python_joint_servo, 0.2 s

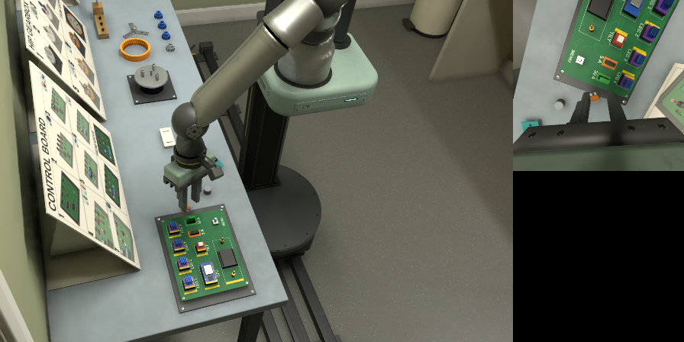R joints 24 44 -38 106 51 42 60, 382 -410 59, 16 -3 -99, 47 -88 10, 28. Torso joints 530. Base. Camera 1128 -618 1087, -59 29 -76, 31 94 11
arm.servo_j([0.415, 0.762, -0.671, 1.842, 0.886, 0.739, 1.041])
arm.gripper.move(0.028)
torso.move(0.530)
base.move(0.000, 0.000, 0.000)

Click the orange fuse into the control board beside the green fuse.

arm.servo_j([0.728, 0.738, -0.449, 1.846, 1.063, 0.868, 0.636])
